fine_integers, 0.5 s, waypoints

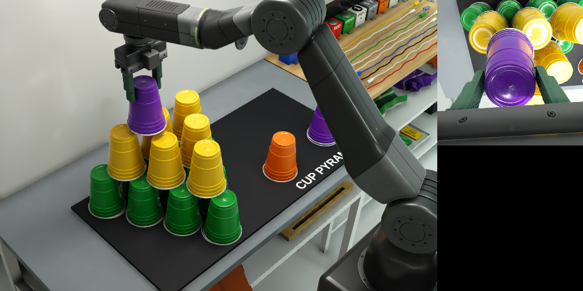R 699 132 360, 0 0 -100, 0 -100 0, 66. Base. Camera -198 806 1143, 53 -55 -65, -70 -71 2
69922,13199,35986,31410,26,-77,6593,0,0,0

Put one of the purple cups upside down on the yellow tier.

69890,12912,35908,31430,28,-72,6317,1,-2,0
